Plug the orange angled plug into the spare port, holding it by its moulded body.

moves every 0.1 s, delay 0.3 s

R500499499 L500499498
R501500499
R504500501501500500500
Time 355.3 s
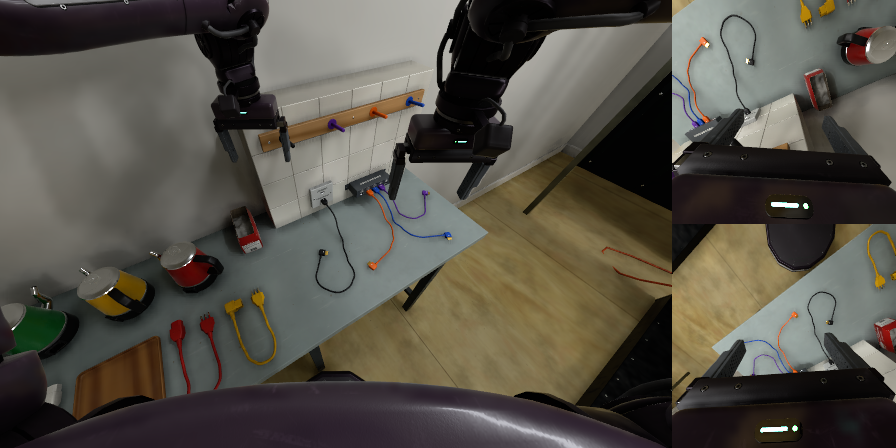C552 R537572321500600500400500499110e592499268 L455581359500600500400500499110e424509291

R510501503502499501500
R517502506504498502500
R523503509505497502500
R529505511506497502500
R534508512507496502500
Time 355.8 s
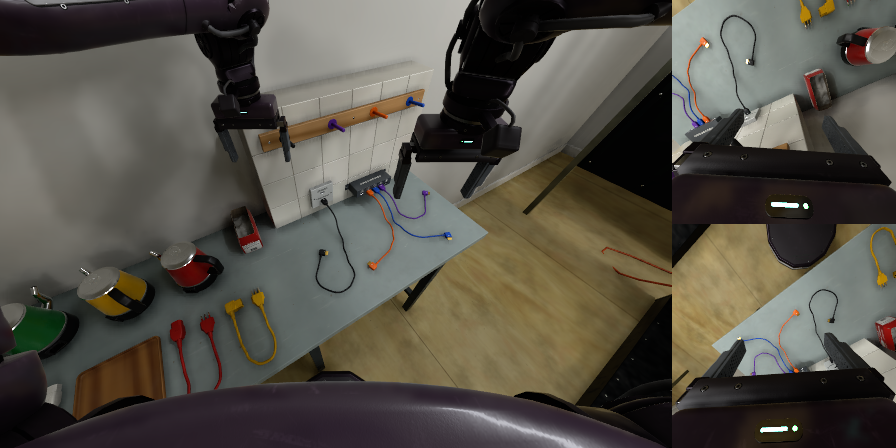C552 R540572322499600502400499498110e594500268 L455580359500600500400500499110e424509291

R537511511507495502500
R539514509508495502500e526519482
R539519508508494502500e527523480
R537523506509492503500e527529481 L499500498
R533528503509492503500e526534481
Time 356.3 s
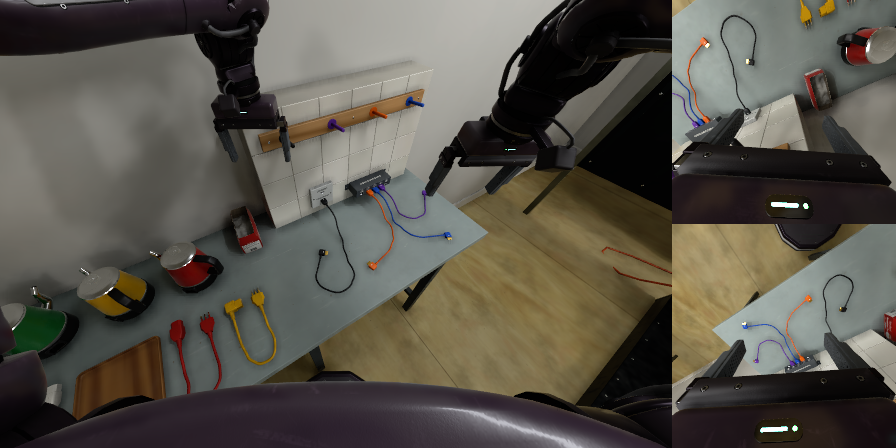C552 R558577329494599513401495489110e606507261 L455580359500600500400500499110e424509291

R527532501509492502500e524538482
R519536499508490502500e521541484
R511538498508489502500e518543485
R502539497509489502500e514546486
R493538497509489502500e510546489
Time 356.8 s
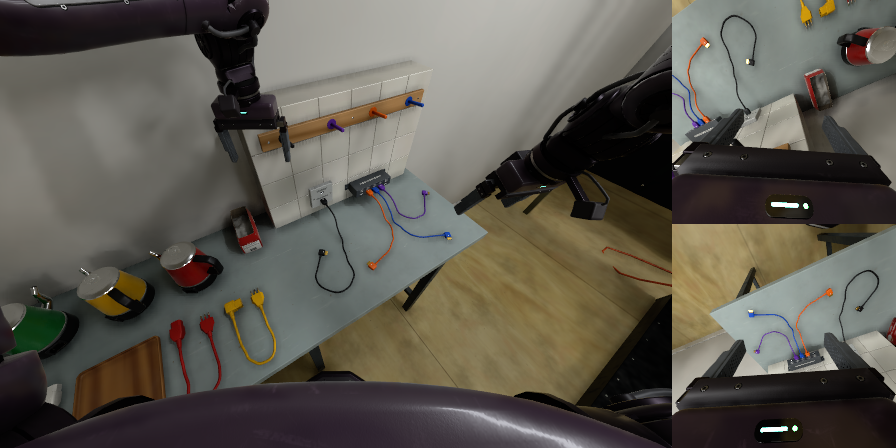C552 R576593332485595528404492473110e622525249 L455580359500600500400500499110e423510291

R485536497508489502500e507544493
R479533496508489502500e502541494 Le503502502
R474528496508490503500e499538496
R470522497508490503500e497535498
R471520495507490502500e495533499
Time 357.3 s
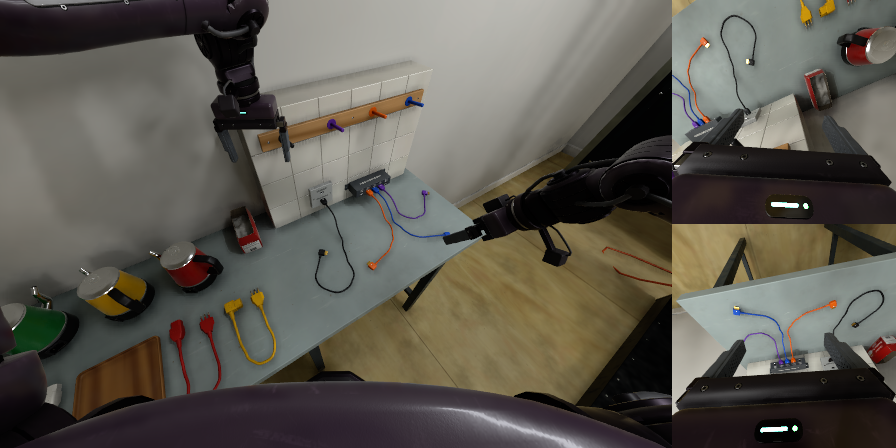C552 R574614331473589537413494452110e629552242 L455580359500600500400500499110e423509291

R471514496507491501500e494530501
R474510496505493501500e494525503
R479506497504495501500e494521504
R484504497503496501500e495516503
R490502497502497501500
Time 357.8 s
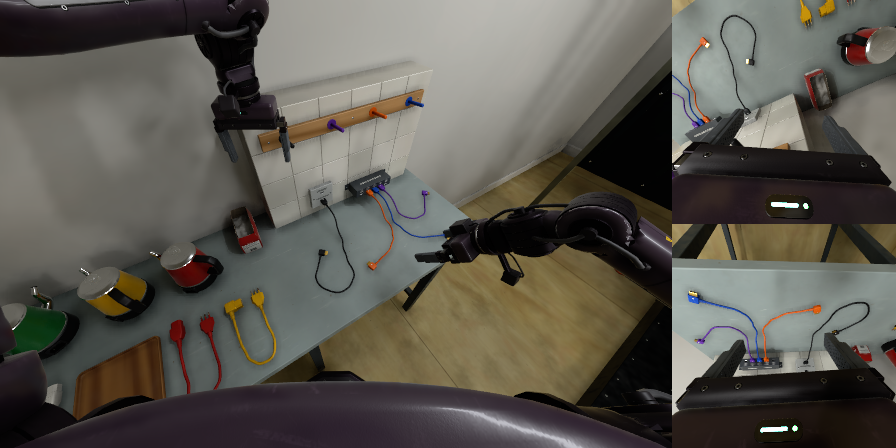C552 R558626330462582543423498436110e627572240 L455581359500600500400500499110e423510291

R496500498
hold
hold
hold
hold
R499498497
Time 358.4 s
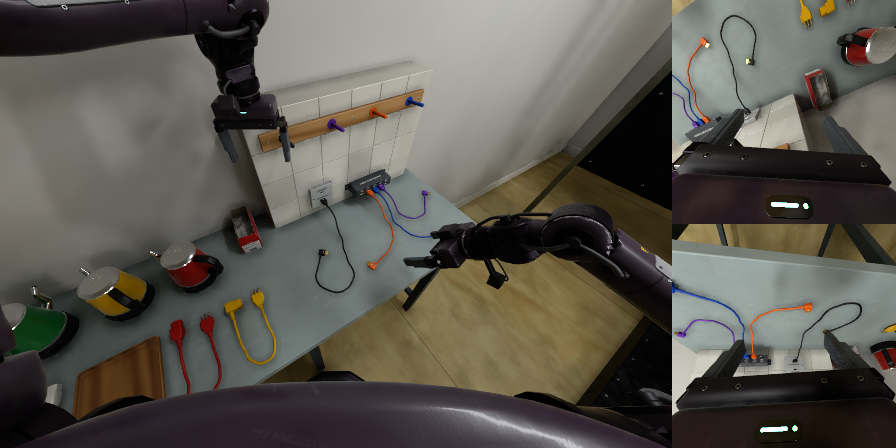C552 R552627330459580544427500432110e625578240 L455580359500600500400500499110e424510291

hold
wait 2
R493507497501500500460
R486515497502499501460
R480521496503499502460
R477525497503499503500
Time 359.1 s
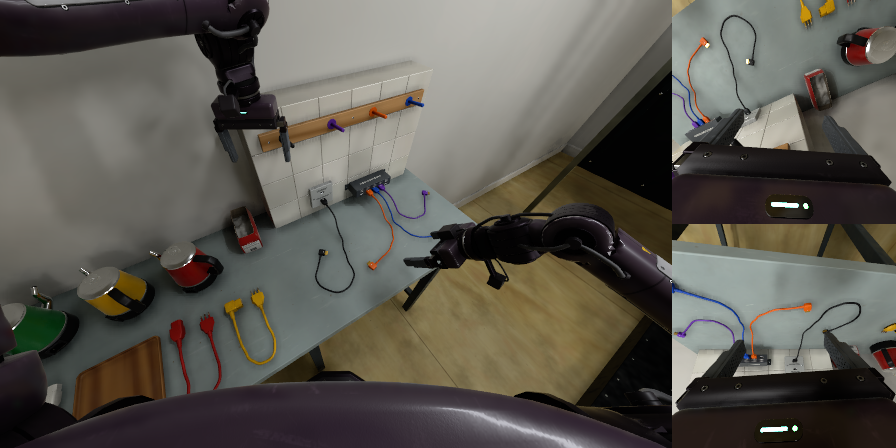C552 R552627330459580544427500432110e625578240 L455580359500600500400500499110e424510291

R474529498504498503460
R474530499504498503460
R476528500503499503463
R479526501503499503500
R482523502503499503500
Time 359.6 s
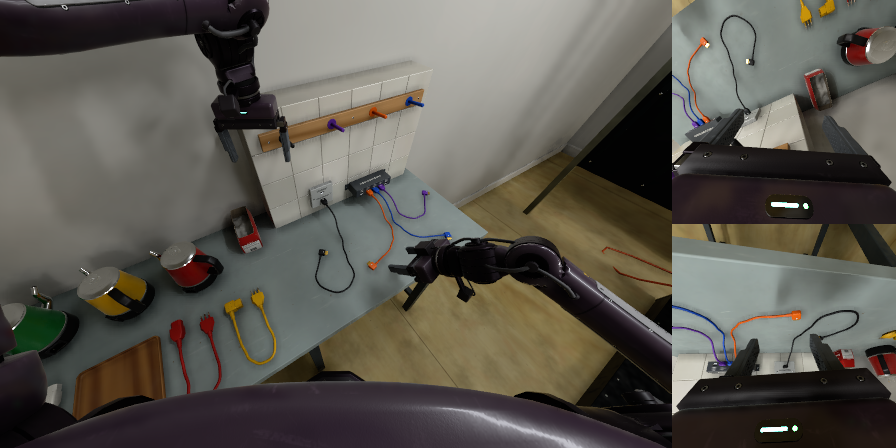C552 R540641329454575547429500430067e621589238 L455580359500600500400500499110e424510291

R485519503502499502500
R489515504
R492511504
R496505502
R499501500
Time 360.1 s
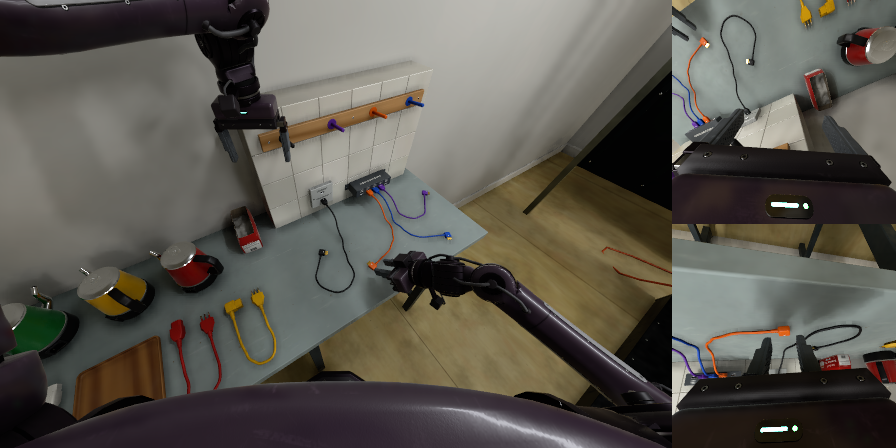C552 R530654331449571549430500428033e613601237 L455580359500600500400500499110e424510291

hold
hold
R498502501
R496505503
R495505504
R496504503
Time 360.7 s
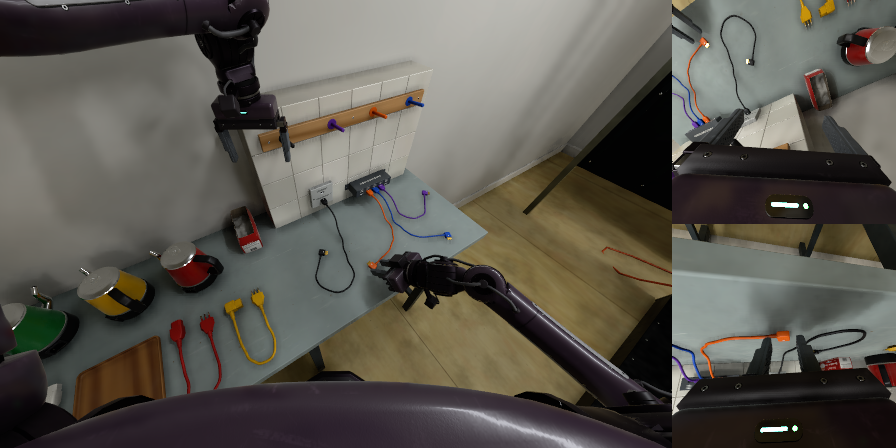C552 R529657332449571549430500428033e611604237 L455580359500600500400500499110e424510291

R497502501
hold
hold
R500500499501500500467
hold
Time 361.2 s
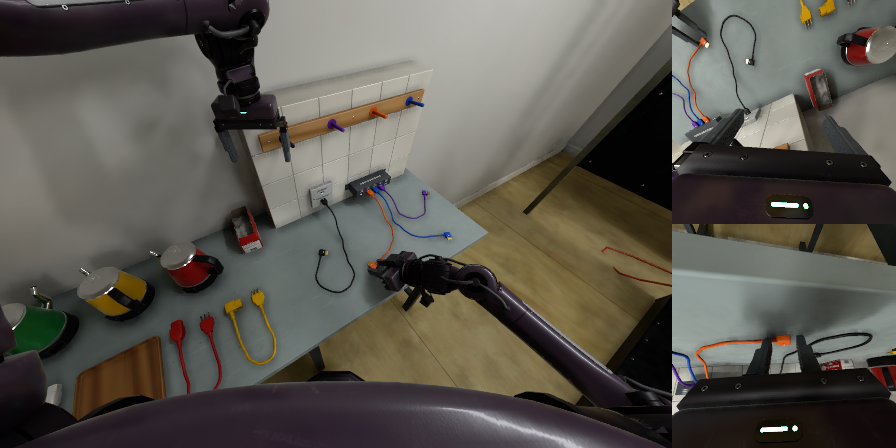C552 R527659334449571549430500428033e609607239 L455581359500600500400500499110e424510291

R500499499500500500500
hold
R499499499
hold
hold
hold
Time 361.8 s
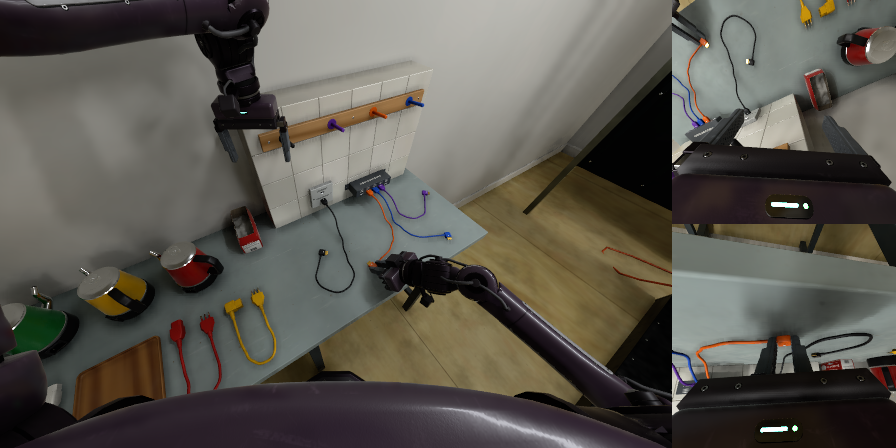C552 R527659334449571549430500428019e609606239 L455580359500600500400500499110e424510291

R498487501
R496475504
R490469511500502500500
R483468519500505500500
R476471528500507500500
R472476534500507500500
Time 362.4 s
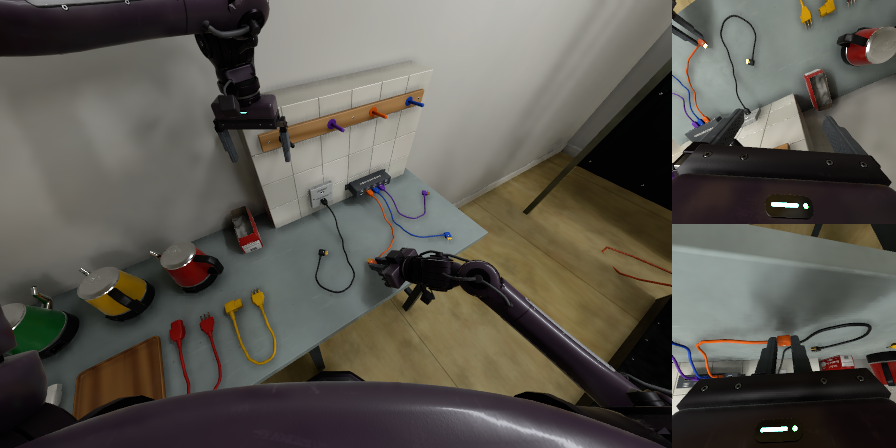C552 R526654335449571550430500428018e609606240 L455580359500600500400500499110e424510291

R469481538500507499500
R468486539500507499500
R469491539500507500500
R470493539501507500500
R473495536501507500500
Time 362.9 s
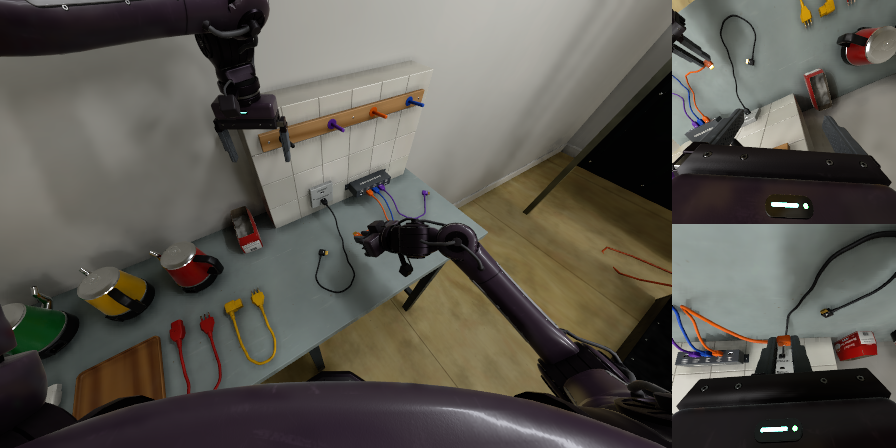C552 R514640351456571555422500437018e595613259 L455581359500600500400500499110e424510291

R477497533500506500500
R481499528
R484499524
R488499519
R491499514
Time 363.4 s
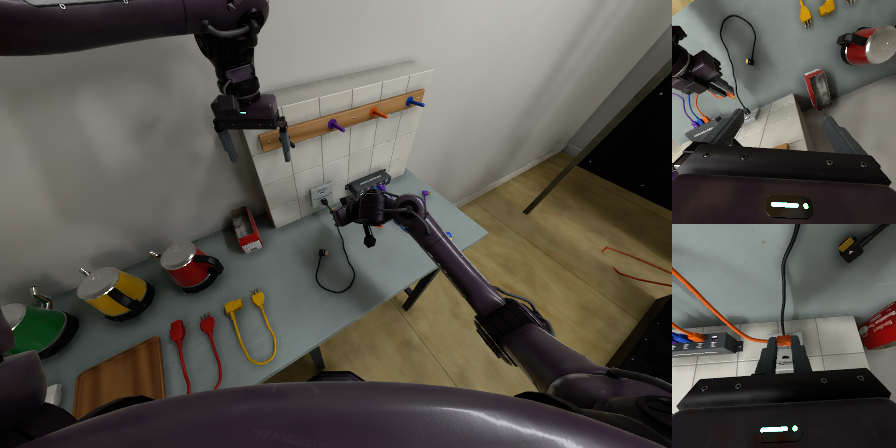C552 R498637372463571560415500448018e576613277 L455581359500600500400500499110e424509290

R496499507501500500500
hold
hold
hold
hold
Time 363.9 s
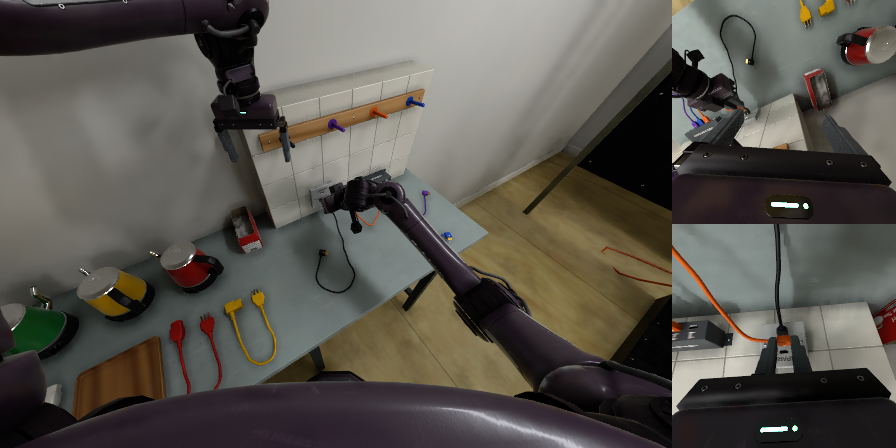C552 R491637382463571560415500448018e569610284 L455581359500600500400500499110e424509290

hold
hold
R501500499
hold
hold
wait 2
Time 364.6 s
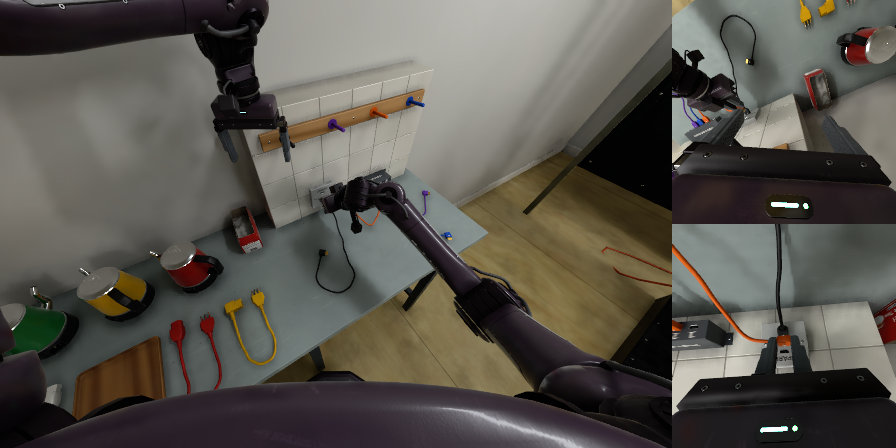C552 R492637382463571560415500448018e569610284 L455581359500600500400500499110e424509290

hold
R498495505
R495492510
R495493510
R496497507
R497499505
R498500502
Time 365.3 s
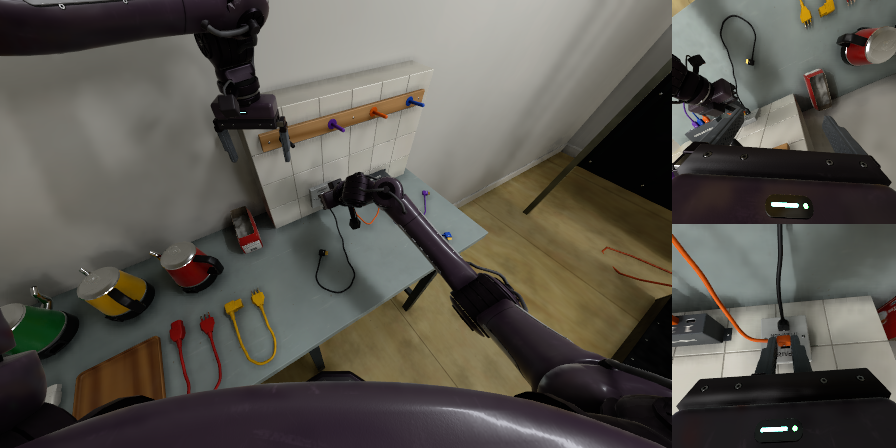C552 R490636385463571560415500448018e567608286 L455580359500600500400500499110e424509290

R499499501
R499499502
R498499503
R498499503
hold
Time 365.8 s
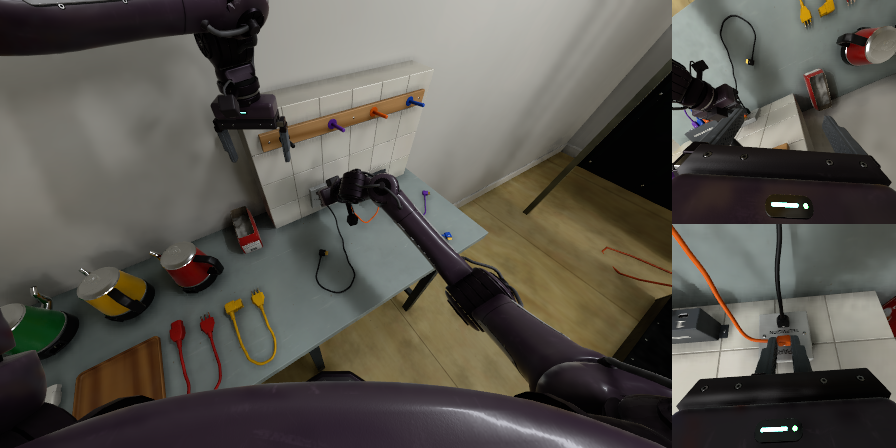C552 R489636388463571560415500448018e565607288 L455580359500600500400500499110e424509290

hold
hold
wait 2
R497499504
R496499506
R495499508
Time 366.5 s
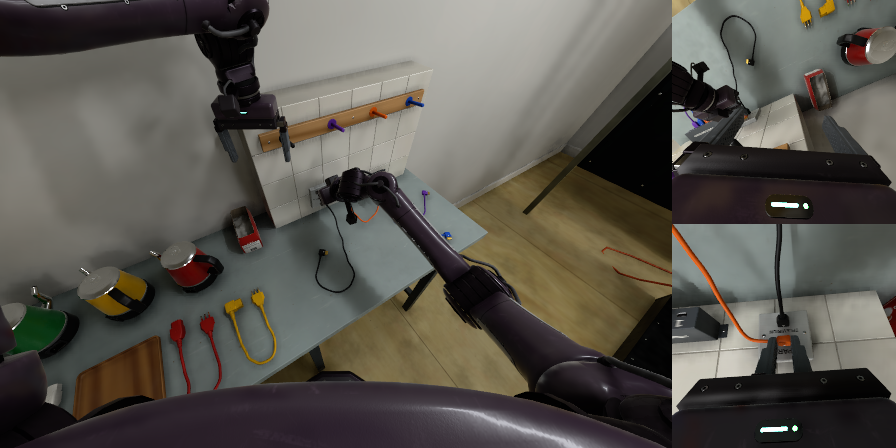C552 R488636388464571560415500448018e564606289 L455580359500600500400500499110e424510291

R494499509
R495499509
R495499509
hold
hold
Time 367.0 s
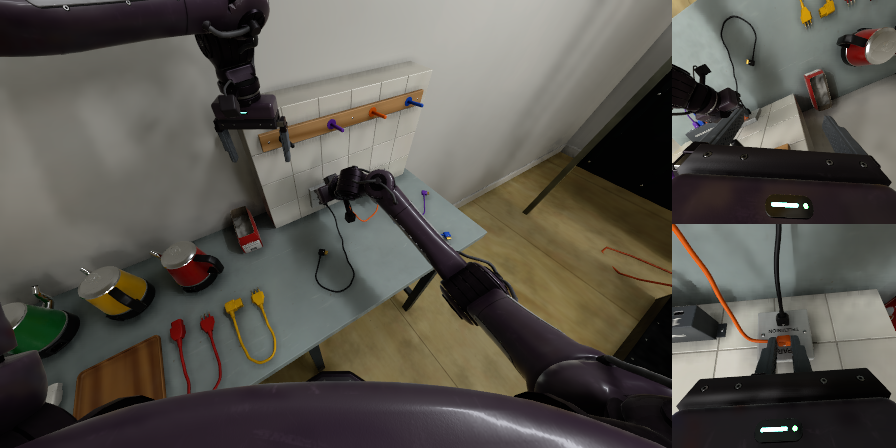C551 R487636390464572559415500448018e562605291 L455580360500600500400500499110e424510292

R497499505
R499499502
R500499500
R501499498
hold
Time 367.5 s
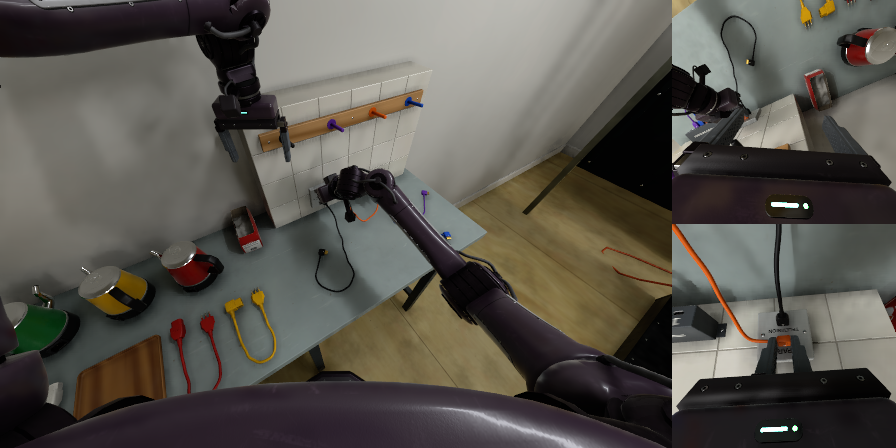C552 R487636390464572559415500448018e562605291 L455581360500600500400500499110e424510292

hold
hold
hold
hold
hold
